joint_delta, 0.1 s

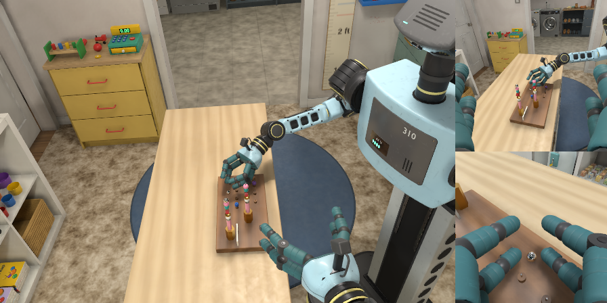R joints -41 27 22 127 69 -29 52, 434 -320 77, 88 28 -37, 31 -95 0, 19, tips 19 -18 131, 19 18 131, -19 18 131, -19 -18 131. L joints 51 36 -12 85 -53 93 -145, 483 155 407, -14 -99 -10, -99 15 -8, 112, tips 19 66 131, 19 -66 131, -19 -66 131, -19 66 131. Torso joints 705. Base. Camera 720 483 943, -26 -71 -66, -91 41 -9

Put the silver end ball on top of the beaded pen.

R527505464459501522480500t500501500i500500499m500500500r500500500 B500500500
